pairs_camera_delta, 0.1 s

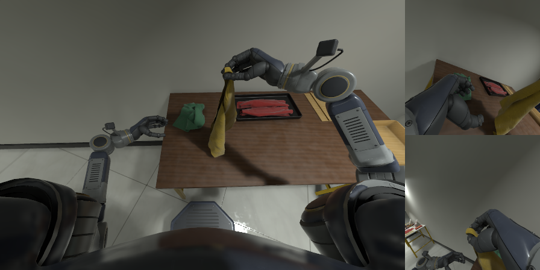R 69 -168 377, -91 27 31, -19 -95 24, 0, tips 16 44 122, 21 56 125, 4 56 124, -13 52 122, -28 55 109. L -174 -32 609, 96 15 24, 0 84 -54, 60, tips 15 -10 124, 21 -84 125, 4 -84 125, -13 -84 121, -28 -87 110. Base. Head 0 57. Camera 674, 0 -54 -84

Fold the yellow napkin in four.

R: position x=+8 y=-17 z=-19 rotation rx=-0.8 ry=-1.3 rz=+5.0 thumb thumb_x=+1 thumb_y=+6 thumb_z=-2 index index_x=+0 index_y=-5 index_z=-2 middle middle_x=+0 middle_y=-1 middle_z=-1 ring ring_x=+0 ring_y=+0 ring_z=+0 little little_x=+0 little_y=+0 little_z=+0 | L: position x=+8 y=+0 z=-2 rotation rx=-0.1 ry=+2.3 rz=-1.5 grip=+1 thumb thumb_x=+0 thumb_y=+0 thumb_z=+0 index index_x=+0 index_y=-1 index_z=+0 middle middle_x=+0 middle_y=+0 middle_z=+0 ring ring_x=+0 ring_y=+0 ring_z=+0 little little_x=+0 little_y=+1 little_z=+0 | base forward=+0 left=+0 turn_left=+0.0
